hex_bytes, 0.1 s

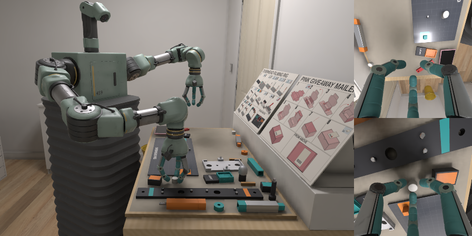R -2 421 792, 0 100 0, -71 0 70, 32, tips 0 -24 146, 21 12 146, -20 12 146. L 90 254 1271, -1 100 0, -90 0 -44, 36, tips 0 26 146, 22 -13 146, -23 -13 146. Base. Camera 455, 0 25 97, 100 -1 0

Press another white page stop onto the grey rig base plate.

8037F7809800800800C6D800800800800800800800800800800800800800800800BFF800800800800800800800800800800800800
